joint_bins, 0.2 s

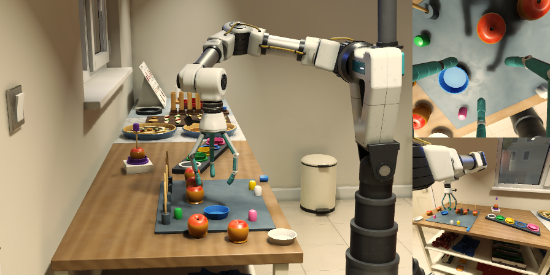R joints 106 19 -113 91 -77 72 36, 501 22 899, 0 -1 -100, -86 -52 1, 88, tips 0 -50 199, 44 25 200, -43 25 199. Torso joints 335. Base. Camera 571 1597 1379, -3 -98 -22, -100 3 -1

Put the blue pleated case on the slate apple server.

122 109 130 113 128 127 133 128 128 128 128 128 128 128 128 128 128 128 128 128 128
